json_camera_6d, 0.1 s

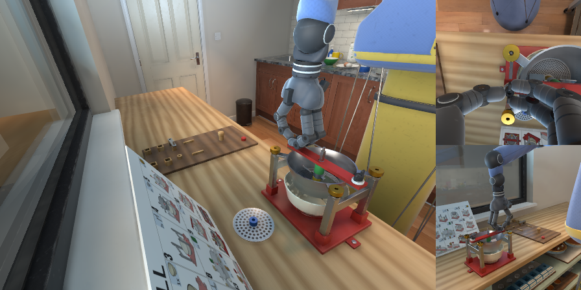R 207 -11 572, 4 84 54, 42 48 -77, 6, tips 0 -16 158, 15 13 160, -15 12 160. Base. Camera 455, -6 -87 -49
{"arm": {"position": [0.207, -0.011, 0.572], "rotation": [0.909, -0.253, 0.332, 0.416, 0.481, -0.772], "gripper": 0.006, "thumb": [0.000, -0.016, 0.158], "index": [0.015, 0.013, 0.160], "middle": [-0.015, 0.012, 0.160]}, "base": [0.000, 0.000, 0.000]}

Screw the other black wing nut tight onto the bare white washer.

{"arm": {"position": [0.209, -0.012, 0.574], "rotation": [0.998, -0.052, -0.038, -0.003, 0.548, -0.836], "gripper": 0.000, "thumb": [0.000, -0.013, 0.157], "index": [0.015, 0.010, 0.159], "middle": [-0.015, 0.008, 0.158]}, "base": [0.000, 0.000, 0.000]}
